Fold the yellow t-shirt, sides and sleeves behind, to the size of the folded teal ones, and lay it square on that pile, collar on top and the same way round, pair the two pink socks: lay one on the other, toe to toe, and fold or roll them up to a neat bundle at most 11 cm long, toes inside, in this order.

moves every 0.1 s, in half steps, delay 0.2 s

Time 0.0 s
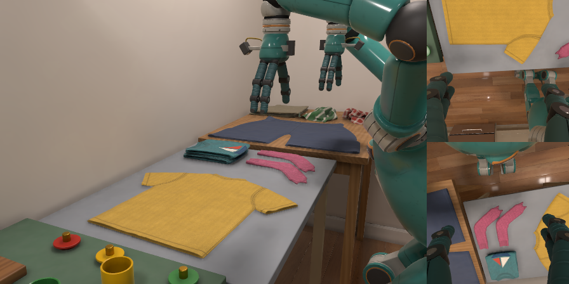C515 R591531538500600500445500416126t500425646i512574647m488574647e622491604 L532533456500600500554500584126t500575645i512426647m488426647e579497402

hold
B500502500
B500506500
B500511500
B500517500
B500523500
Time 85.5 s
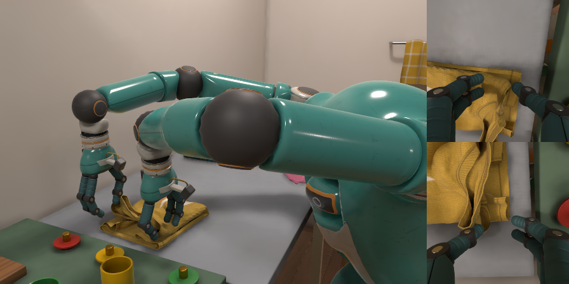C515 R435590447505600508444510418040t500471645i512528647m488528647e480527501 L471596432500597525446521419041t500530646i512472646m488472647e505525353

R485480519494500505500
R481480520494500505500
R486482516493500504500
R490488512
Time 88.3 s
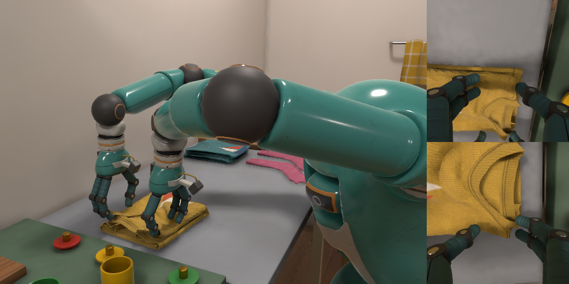C515 R441594450501600503444503417052t500465645i512534646m488534647e481526511 L472596434490598516444508417052t500535646i512466646m488466647e505519357

R502514499 L500510500
R502510499 L500508500
R500506500
hold
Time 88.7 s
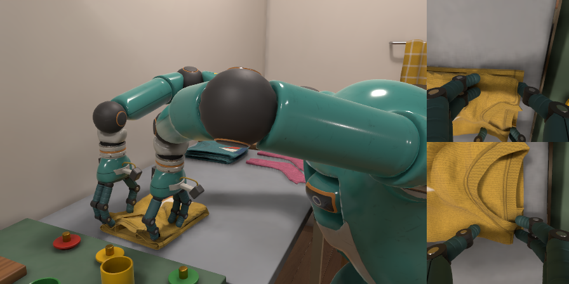C515 R441598450501600503444503417052t500465645i512534646m488534647e481528511 L472598434489598516444507417052t500535646i512466646m488466647e505520358

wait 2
R500502500 L500502500
R500506500 L500506500
R500508500 L498508501
R500508500 L499508503
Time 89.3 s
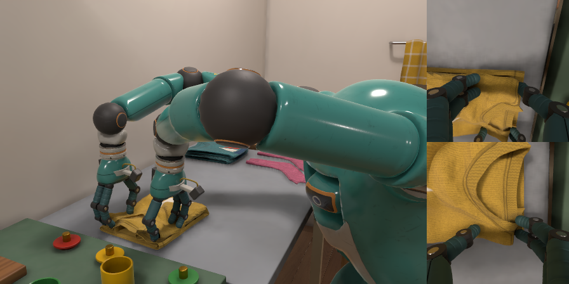C515 R441599450501600503444503417052t500465645i512534646m488534647e481529511 L472598434489598516444507417052t500535646i512466646m488466647e505520358

R500508500 L499508503
R501508502 L498508501
R501508502 L498508501
R500508500 L498508501
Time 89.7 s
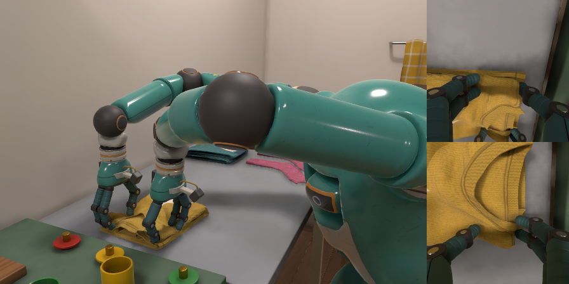C515 R441600450501600503444503417052t500465645i512534646m488534647e480530511 L472600434490598516444507417052t500535646i512466646m488466647e504521359

R500508500
L500504500
Rt500500501 L500506500
R501510502 L498506501t500499500
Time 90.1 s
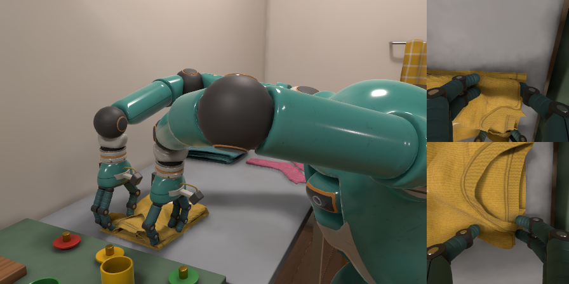C515 R441601450501600503444503417052t500465645i512534646m488534647e480530511 L472601434489598516444507417053t500536646i512466646m488466647e504522359

L498506501i500501501
hold
R500508500i500501501 L498508501
Rm500501500
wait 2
R501510502t500505500i500495500m500495500 L500506500t500495500i500506500m500505500
R503510505 L502506504
R505508506t500505500i500495500m500495500 L503508505t500495500m500505500
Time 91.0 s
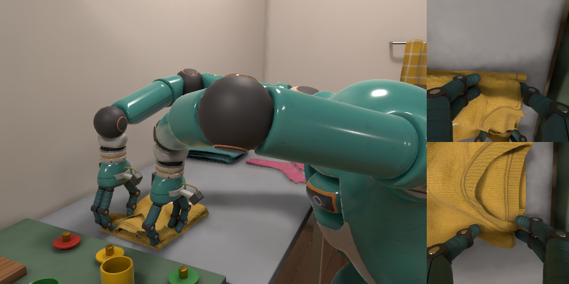C515 R441601450501600503444503417052t500465646i512534647m488534647e480530511 L472601435489598516444507417052t500535645i512466647m488466647e504522359

R505508506t500505500i500494500m500495500 L503508505t500495500i500506500m500505500
R504510507t500505500i500494500m500495500 L503506505t500495500i500506500m500505500
R504510507t500505500i500494500m500495500 L504506507t500495500m500505500
R505508506t500505500i500494500m500495500 L504508507t500495500i500506500m500505500
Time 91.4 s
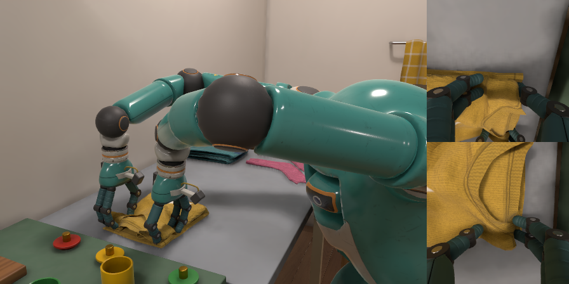C515 R442601451501600503444503417042t500470646i512529647m488529647e481530512 L473601436489598516444507417042t500531646i512472647m488472647e504522360

R505508506t500505500i500494500m500495500 L503508505t500495500i500505500m500505500
R505508506t500505500i500494500m500495500 L503506505t500495500i500505500m500505500
R505510506499500498500t500505500i500494500m500495500 L503506505t500495500i500505500m500505500
R505510506t500504500i500494500m500495500 L504508507t500495500i500505500m500505500
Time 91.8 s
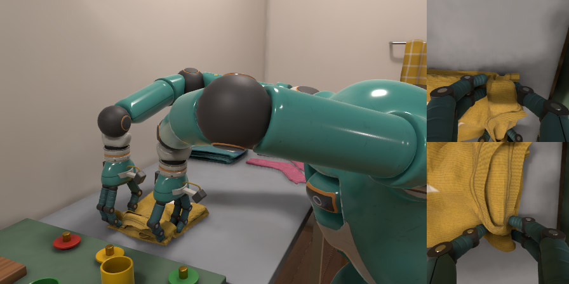C515 R443601452501600503444503417031t500475645i512523647m488523647e481530514 L473601437489598516444507417032t500526645i512477647m488477647e504522361

R505508506t500504501i500494500m500495500 L504508507t500495500i500505500m500505500
R504508509t500504501i500494500m500494500 L503506505t500495500i500504500m500505500
R504510509t500504500i500493499 L504506505t500495500i500504500m500505500
R504510507t500505500i500493499m500494500 L504508505t500495500i500504501m500505500
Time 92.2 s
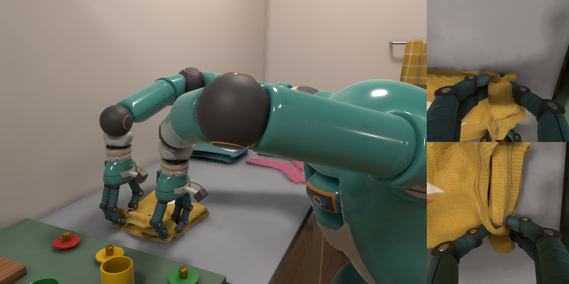C515 R444600453501600503444503417022t500480645i512519647m488519647e481530515 L474601438489598516444507417022t500521646i512483646m488483647e503521362

Rt500505500i500493499m500493499 L502508504t500495500i500504501m500505500
R502510504t500505500i500493499 Lt500495500i500504501m500505500
Rt500500499m500493499 Lt500494500i500505500m500506500
Rt500499499i500498499 Lt500499500i500505500m500506500
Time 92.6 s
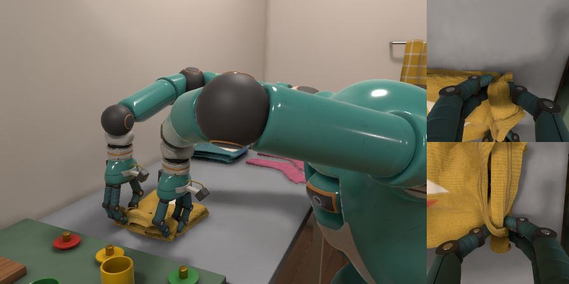C515 R444600454501600503444503417014t500484646i512515647m488515647e482529516 L475601439489598516444507417014t500517646i512487647m488487647e503521362

Rm500494499 L499510498i500506500m500507499
Rm500494499 Li500501500m500508499
Rt500499501m500494500 Lt500499499i500500499m500508499
Ri500499500m500494500 L498510496t500492497i500506498m500507497
Rm500496499 Lt500481492i500515495m500515493
Rt500511496i500491497m500490495 Lt500471485i500522490m500522488
